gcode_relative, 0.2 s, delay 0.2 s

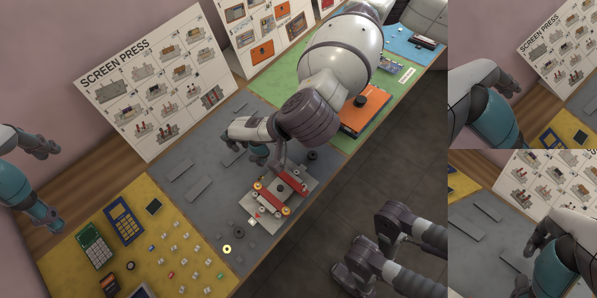R 605 244 78, 0 7 -100, 99 16 1, 18, tips 24 31 133, 26 83 135, 9 54 93. L 704 582 325, 0 0 -100, -95 30 0, 119, tips 21 14 152, 30 -130 154, 6 -130 154. Camera 395 442 648, 41 -26 -88, -68 -72 -10

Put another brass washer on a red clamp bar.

T1 G91 G1 X-4.0 Y0.1 Z0.2 A3.0 B3.7 C6.4 S16.2
T1 M100 (thumb) 0.5 2.2 0.2
T1 M100 (index) 0.1 -1.3 -0.1
T1 M100 (middle) -1.0 0.0 -0.1
T2 G91 G1 X0.0 Y0.1 Z0.0
